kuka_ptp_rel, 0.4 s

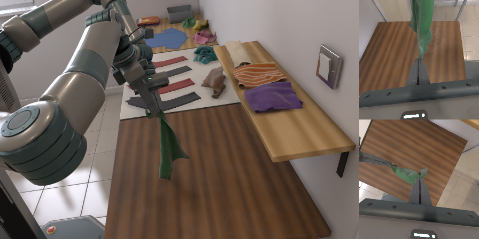R joints 98 34 -80 115 -93 93 64, 589 -107 1098, 27 8 -96, 29 -96 0, 2. L joints 113 35 -138 112 -53 12 -38, 600 67 943, 17 -65 -74, -97 -23 -2, 2. Torso joints 709. Base. Camera 643 -810 1528, 2 83 -56, 99 -10 -11

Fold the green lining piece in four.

R: PTP_REL {A1 -1.13, A2 1.21, A3 0.30, A4 2.13, A5 0.16, A6 -1.50, A7 -5.43}
R: GRIP(0.0)
L: PTP_REL {A1 3.02, A2 1.46, A3 2.67, A4 1.10, A5 -7.03, A6 11.05, A7 6.33}
L: GRIP(0.0)
